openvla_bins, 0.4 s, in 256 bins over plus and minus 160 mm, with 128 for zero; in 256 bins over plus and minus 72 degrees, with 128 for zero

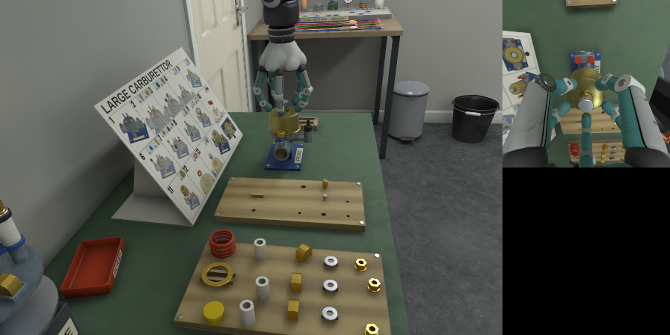R 79 -152 914, 8 86 51, 38 45 -81, 56, tips 0 -37 147, 34 -11 147, 21 29 147, -21 29 147, -34 -11 147. Base. Camera 492, -7 -85 -51

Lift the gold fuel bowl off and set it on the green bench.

128 130 130 130 147 140 134 128 121 128 134 126 128 132 134 128 124 134 128 121 126 128 128 128 128
